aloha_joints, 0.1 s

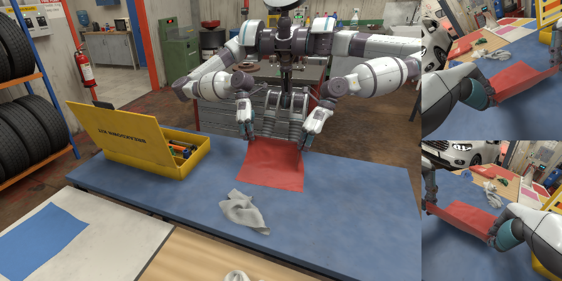R joints 81 40 -64 126 39 -84 74, 636 -9 105, -2 21 -98, 100 8 -1, 0, tips 21 49 153, 31 64 155, 6 61 155. L joints 115 69 -102 127 51 -53 73, 640 216 105, -1 -21 -98, -100 6 0, 0, tips 19 -48 154, 30 -63 155, 6 -60 155. Torso joints 455. Base. Camera 1564 294 668, -76 -41 -51, -44 89 -7
[2.012, 1.196, -1.787, 2.217, 0.897, -0.920, 1.268, 0.00, 0.019, -0.048, 0.154, 0.030, -0.063, 0.155, 0.006, -0.060, 0.155, 1.421, 0.694, -1.112, 2.194, 0.677, -1.469, 1.285, 0.00, 0.021, 0.049, 0.153, 0.031, 0.064, 0.155, 0.006, 0.061, 0.155, 0.455, 0.000, 0.000, 0.000]

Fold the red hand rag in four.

[1.991, 1.217, -1.791, 2.253, 0.891, -0.931, 1.269, 0.00, 0.023, -0.069, 0.147, 0.029, -0.049, 0.150, 0.007, -0.054, 0.151, 1.394, 0.703, -1.120, 2.234, 0.664, -1.490, 1.308, 0.00, 0.023, 0.069, 0.146, 0.029, 0.050, 0.149, 0.007, 0.055, 0.152, 0.455, 0.000, 0.000, 0.000]
